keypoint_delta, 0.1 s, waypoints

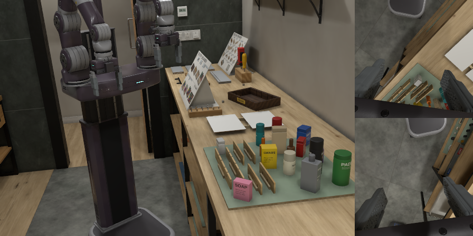R -301 390 1447, 0 100 0, 80 0 60, 94. L -59 325 1599, 0 100 0, 80 0 60, 94. Base. Camera 705, -2 34 94, 100 7 0

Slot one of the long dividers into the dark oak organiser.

R499500500 L498500500501500500501500500 B510512449
